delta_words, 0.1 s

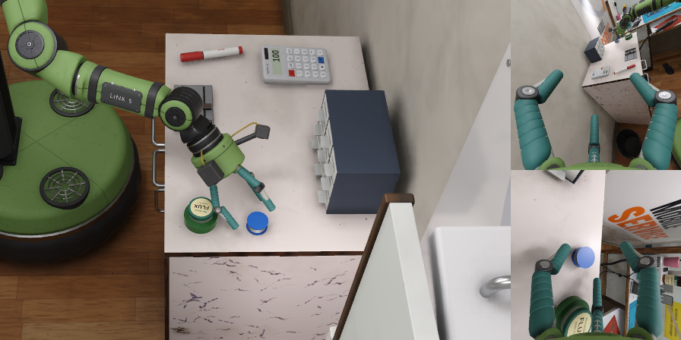R 105 1276 866, 62 63 -47, 51 -78 -38, 82. L -51 1037 1653, 39 18 -90, -92 4 -39, 102. Camera 1326, 7 80 60, 100 -8 0

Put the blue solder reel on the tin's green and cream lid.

R right 10 down 14 near 7 tipaway 0 L right 1
